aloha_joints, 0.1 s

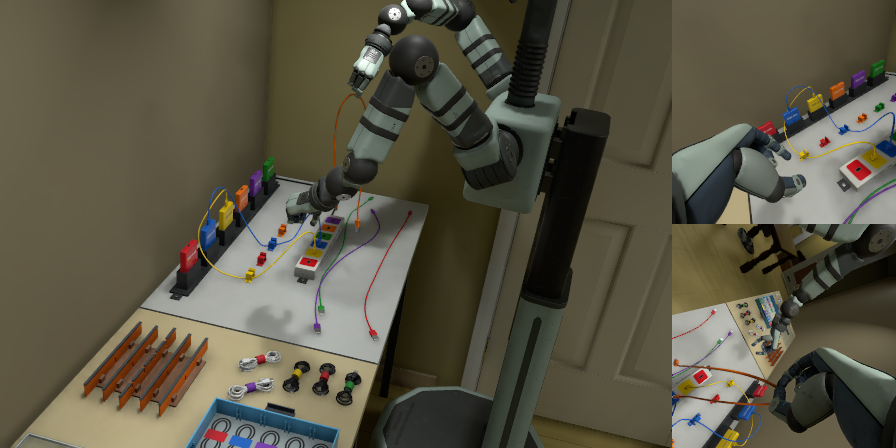R joints 133 20 88 99 49 -29 -89, 422 73 453, 34 4 -94, -12 99 0, 0, tips 14 33 91, 16 44 92, 5 38 53, -8 36 47. L joints 149 24 -35 127 -40 6 -22, 436 301 220, 5 -46 -89, -99 -12 1, 14, tips 13 -21 104, 13 -58 106, 5 -36 62, -8 -34 56. Torso joints 769. Base. Camera -74 1596 945, 28 -84 -46, -93 -36 10
[2.603, 0.426, -0.610, 2.220, -0.702, 0.101, -0.384, 0.17, 0.013, -0.021, 0.104, 0.013, -0.058, 0.106, 0.005, -0.036, 0.062, -0.008, -0.034, 0.056, 2.326, 0.351, 1.529, 1.728, 0.854, -0.501, -1.555, 0.00, 0.014, 0.033, 0.091, 0.016, 0.044, 0.092, 0.005, 0.038, 0.053, -0.008, 0.036, 0.047, 0.769, 0.000, 0.000, 0.000]

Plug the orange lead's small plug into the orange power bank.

[2.603, 0.426, -0.610, 2.220, -0.702, 0.101, -0.384, 0.16, 0.012, -0.020, 0.105, 0.013, -0.058, 0.106, 0.005, -0.036, 0.062, -0.008, -0.033, 0.055, 2.325, 0.351, 1.529, 1.728, 0.854, -0.502, -1.555, 0.00, 0.016, 0.040, 0.087, 0.017, 0.037, 0.088, 0.005, 0.037, 0.053, -0.008, 0.036, 0.047, 0.769, 0.000, 0.000, 0.000]
